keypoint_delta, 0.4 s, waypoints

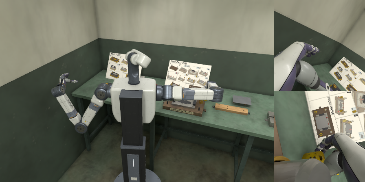R 615 1028 1675, 31 94 16, -30 -6 95, 29, tips 15 25 124, 24 68 126, 6 69 125, -10 40 64, -21 39 58. L -534 721 1491, 56 23 79, 74 28 -61, 96, tips 15 12 123, 21 -106 124, 4 -106 125, -13 -107 122, -28 -104 102. Base. Camera 1075, -1 50 87, 100 3 0

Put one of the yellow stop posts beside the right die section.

R499451499495500514504501486t503526492i498483496m499487495r500500495l501500497 L500500500 B500500500
